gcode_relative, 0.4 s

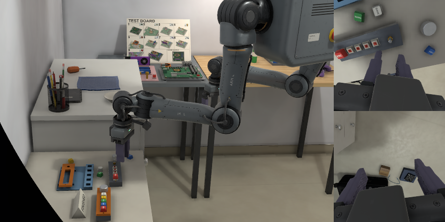R 463 -26 874, 0 0 -100, 0 -100 0, 94. L 269 531 858, 0 0 -100, 63 -78 0, 30. Base. Camera -1063 1198 1641, 78 -50 -37, -52 -85 4

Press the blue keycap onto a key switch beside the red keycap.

T2 G91 G1 X27.6 Y-23.1 Z-2.2 A0.0 B0.3 C-42.3 S29.8
